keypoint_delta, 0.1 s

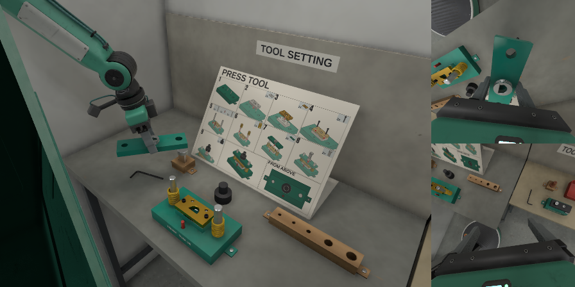R 284 255 123, 7 91 42, 99 0 -15, 110. L -173 421 626, 22 97 6, -24 0 97, 56. Base. Camera 555, 0 56 83, 100 0 0

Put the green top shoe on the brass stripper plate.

R500500499500500500500501500 L529482463521500476485500501 B500500500
